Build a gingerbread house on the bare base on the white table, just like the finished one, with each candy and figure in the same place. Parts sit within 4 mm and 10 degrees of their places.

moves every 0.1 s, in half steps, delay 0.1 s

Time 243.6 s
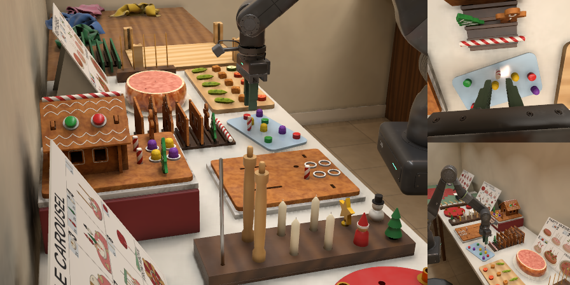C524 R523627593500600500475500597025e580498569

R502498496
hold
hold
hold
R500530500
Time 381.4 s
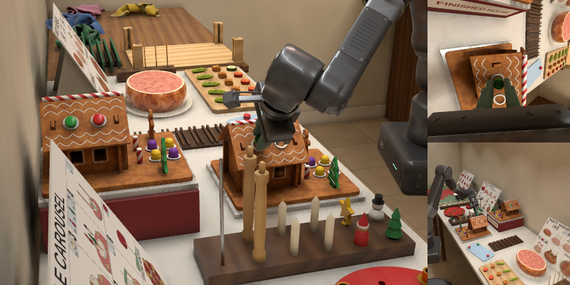C524 R522611504484577562481436574019e588508510

R499510508
R499510510
R499508510
hold
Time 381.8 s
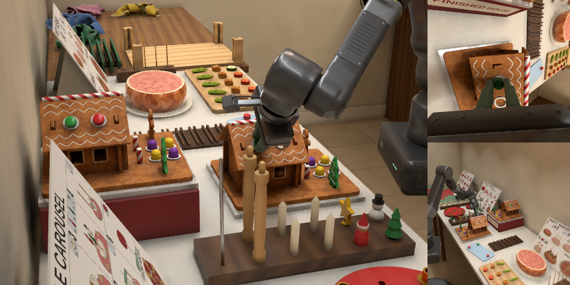C524 R522613506485577562481436574019e588509510

hold
R502500502500500500511
hold
hold
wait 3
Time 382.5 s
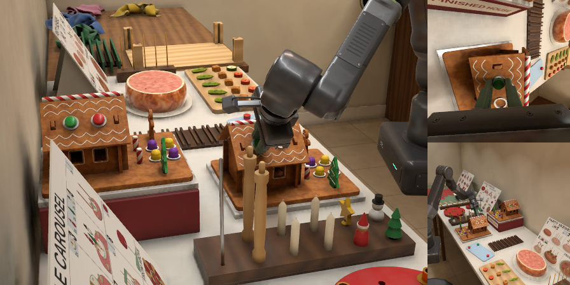C524 R522614506485577562481436574030e587509510

hold
hold
R509472489498500500500
R517448481496500500504
R533440512486500497500
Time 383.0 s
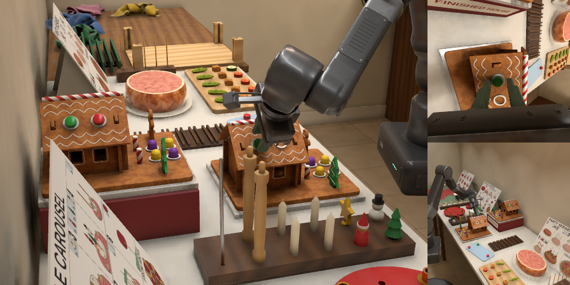C524 R524608504485578561481437575030e590506512

R543444551478500495500
R545458581474500492500
R542478595474500492500
R537492601476500494500
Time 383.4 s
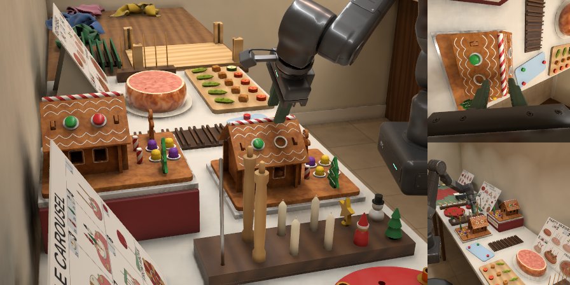C524 R533600519488588546478453585034e602493531

R537500603476500494500
R535508603476500492500
R533514602476502492500
R531520600478502495500
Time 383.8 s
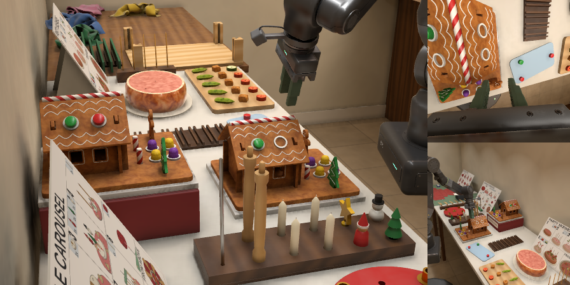C524 R540601539492595530476469592034e610487544

R531526600480500495500
R529534598480500495500
R528542594480500495500
R526554590482500495500
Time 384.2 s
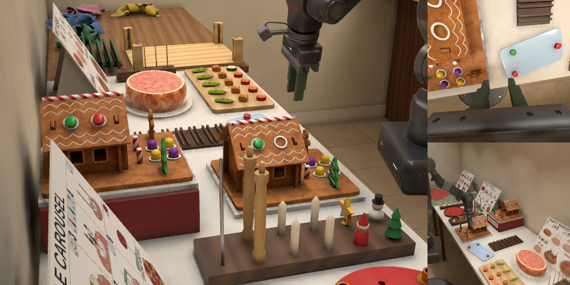C524 R547608561496599514476486596034e615485555

R523564582484500495500
R517578567486500495500
R515586551490500497500
R508574531496500498500
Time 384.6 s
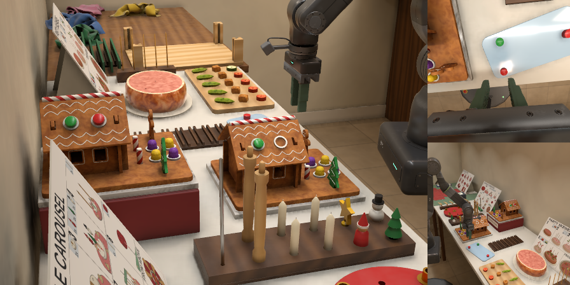C524 R552626579499600500476500597034e599489562

R505554514
R504528504500500500500
hold
hold
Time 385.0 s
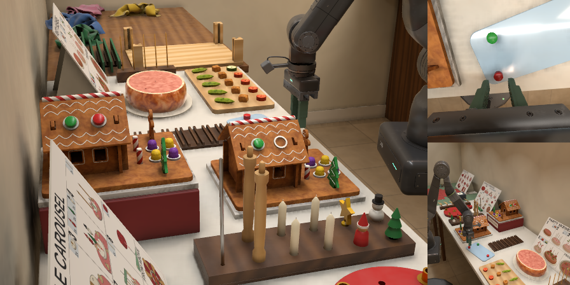C524 R553634580500600500475500597034e591492563

hold
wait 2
R500500498
R498500496
R500500498
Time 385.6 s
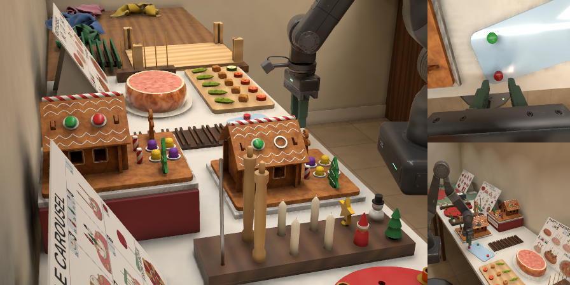C524 R553633580500600500475500597034e591492563

hold
hold
hold
R500518500
R498536500
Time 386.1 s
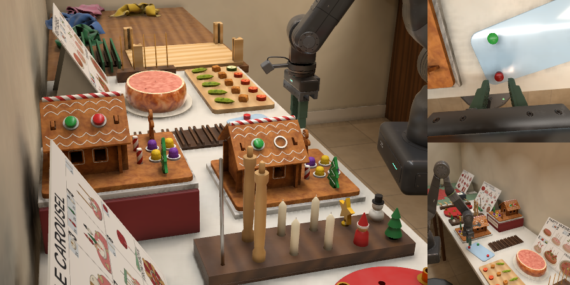C524 R553634580500600500475500597034e589493563

R498536500
R502526500
R502514500
hold
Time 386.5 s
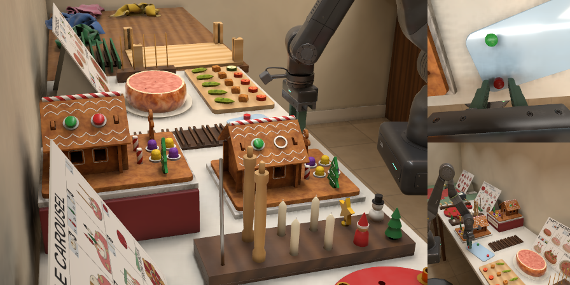C524 R552641580500600500475500597034e583496563

R502498500
hold
hold
hold
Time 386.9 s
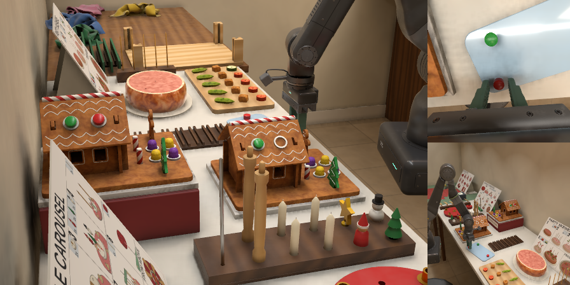C524 R553641580500600500475500597034e582497563

R502500500500500500483
hold
hold
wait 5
R500474498
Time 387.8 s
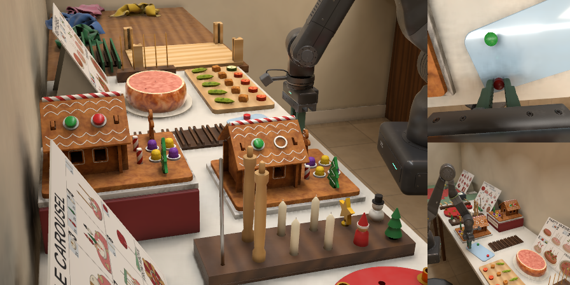C524 R553641580500600500475500597019e582497563

R500448496
R501422488504500502500
R498406478506500502500
R495404460510500503500
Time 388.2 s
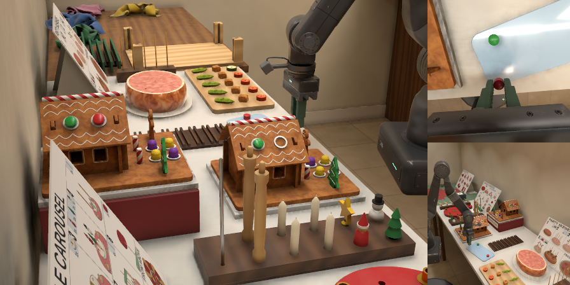C524 R552631579499600501476499597019e594491562

R492410445512500503500
R489422429516500503500
R485434419518500503500
R482448411520500505500
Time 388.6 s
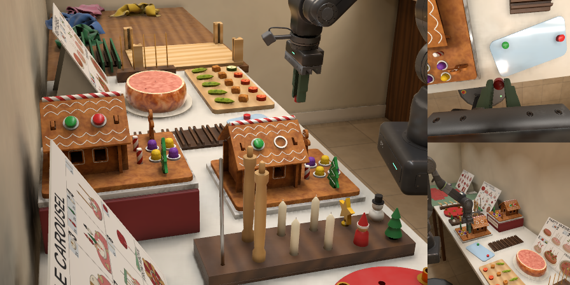C524 R550609565497599513476487596019e617485557

R482460405522500505500
R481472398524500506500
R479482396524500506500
R479490396524500506500
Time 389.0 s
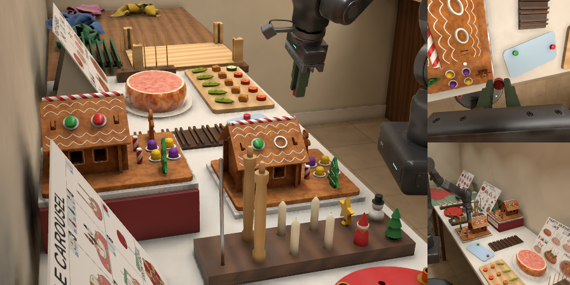C524 R545601544493595530477469592019e614486548

R479498398526500506500
R479508398526500506500
R479516400524498508500
R476528408524498508500
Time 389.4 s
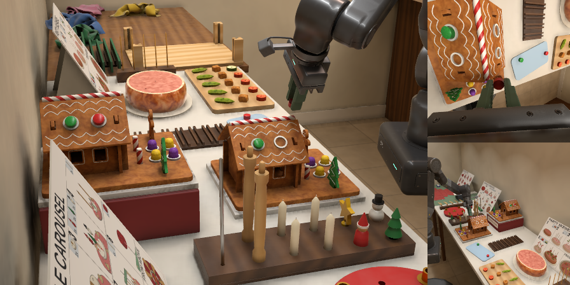C524 R540601521489587549479450584019e604493529

R475538420524500506500
R479542452518500505500
R487538487510500503500
R494522504
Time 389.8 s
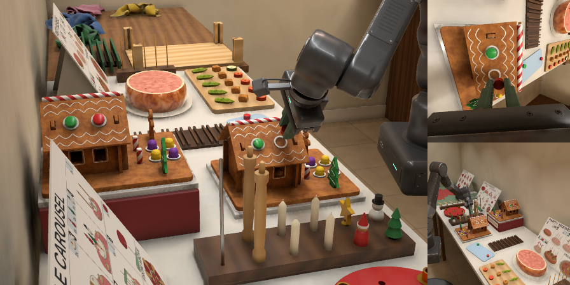C524 R534609506485577562481436575019e595503513

hold
hold
R502498502
hold
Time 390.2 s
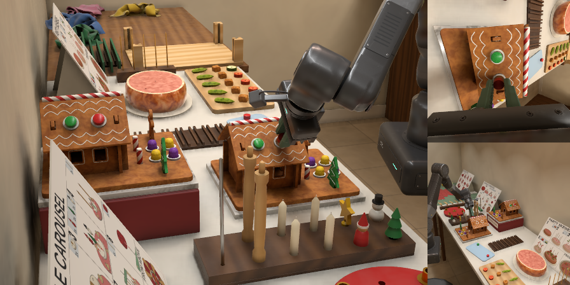C524 R534611506485577562481436574019e595504512

hold
R502498504
hold
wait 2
R501504508
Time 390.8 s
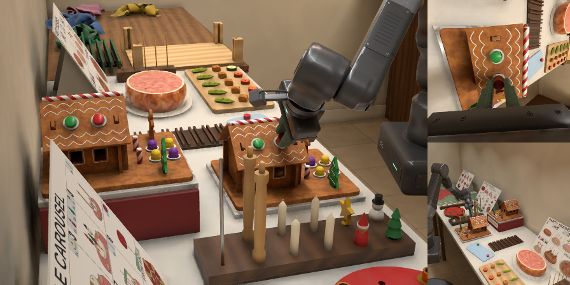C524 R534611507485577562481436574019e595503513

R501510512
R499512512
R499510510
hold
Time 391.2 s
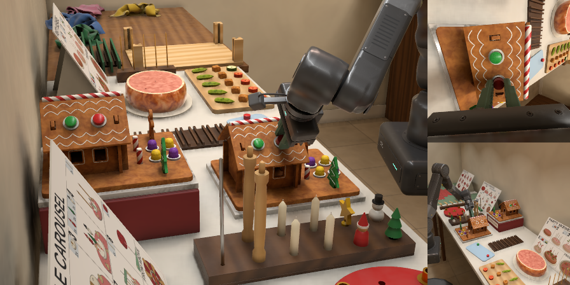C524 R534613509485577562481436574019e594504513

hold
hold
R502498502500500502511
hold
hold
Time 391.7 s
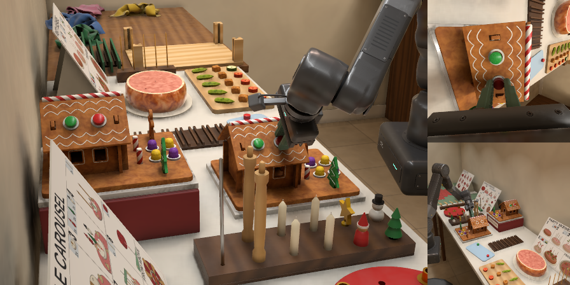C524 R534614509485577562481436574019e594504513

hold
hold
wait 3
R505470492498500498500
R509444491494500498504
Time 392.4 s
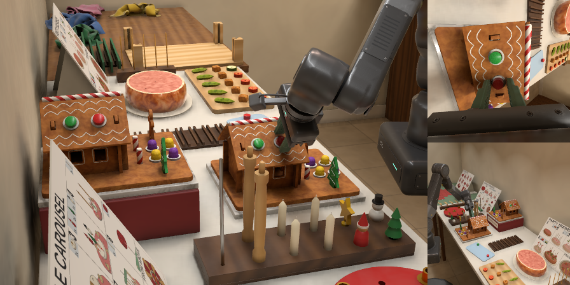C524 R534613509485577562481436574030e595503513

R504440530486500497500
R497448580480500495500
R489464607478500495500
R488480613478500495500
